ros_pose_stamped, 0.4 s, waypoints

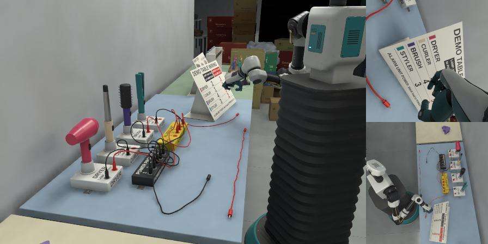R 219 -429 953, -35 -47 -81, 78 -62 2, 14, tips 18 26 106, 17 68 108, 6 43 74, -10 40 66, -21 39 59. Base. Camera 994 1087 1379, -29 -90 -34, -95 30 0
pose: {position: {x: 0.2191, y: -0.4287, z: 0.9528}, orientation: {x: 0.859, y: 0.410, z: -0.271, w: 0.143}}
gripper: {position: 0.0143}
thumb: {thumb_x: 0.0175, thumb_y: 0.0264, thumb_z: 0.1063}
index: {index_x: 0.0175, index_y: 0.0679, index_z: 0.1075}
middle: {middle_x: 0.0061, middle_y: 0.0433, middle_z: 0.0738}
ring: {ring_x: -0.0100, ring_y: 0.0400, ring_z: 0.0662}
little: {little_x: -0.0215, little_y: 0.0391, little_z: 0.0594}
base: {forward: 0.0000, left: 0.0000, turn_left: 0.000}

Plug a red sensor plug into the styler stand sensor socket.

pose: {position: {x: 0.1797, y: -0.4355, z: 0.8727}, orientation: {x: 0.871, y: 0.393, z: -0.268, w: 0.124}}
gripper: {position: 0.0140}
thumb: {thumb_x: 0.0175, thumb_y: 0.0262, thumb_z: 0.1063}
middle: {middle_x: 0.0058, middle_y: 0.0435, middle_z: 0.0733}
ring: {ring_x: -0.0100, ring_y: 0.0400, ring_z: 0.0664}
little: {little_x: -0.0210, little_y: 0.0388, little_z: 0.0591}
base: {forward: 0.0002, left: 0.0001, turn_left: 0.000}
